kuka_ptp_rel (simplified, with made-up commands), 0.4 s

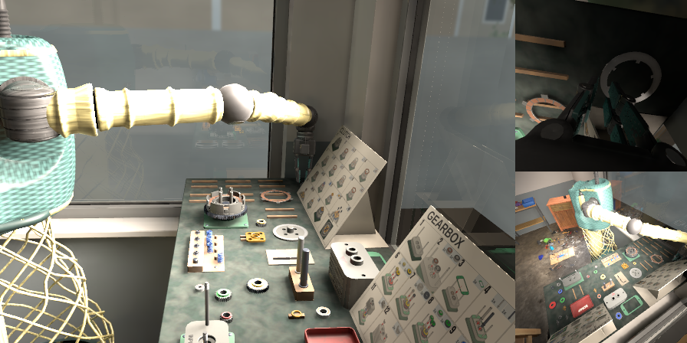R joints 91 15 66 45 -77 -85 -24, 981 -168 44, -13 -16 -98, 80 -60 -1, 21. Torso joints 691. Base. Camera -70 -1436 640, 52 79 -33, 84 -54 3

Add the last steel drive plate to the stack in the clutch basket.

PTP_REL {A1 -0.14, A2 -0.01, A3 -0.11, A4 0.04, A5 0.01, A6 0.20, A7 0.06}
